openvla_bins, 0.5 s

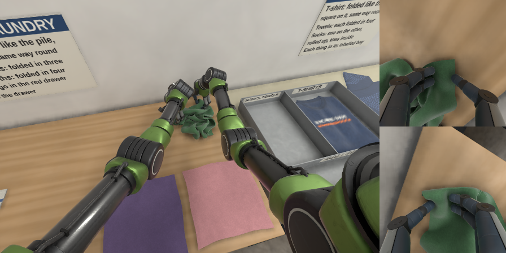R 59 -125 1002, -1 58 81, 73 56 -39, 28, tips 0 -24 145, 12 20 145, -12 22 146. L -78 -47 937, 1 61 79, -67 -59 46, 31, tips 0 25 145, 12 -23 146, -12 -23 146. Base. Head -15 52. Camera 1535, 0 -61 -79

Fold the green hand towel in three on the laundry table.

128 128 128 128 128 128 0 128 139 124 128 118 125 128 118 125 128 128 128 128 128 128 0 128 114 123 128 140 124 128 139 125 128 128 128 128 128
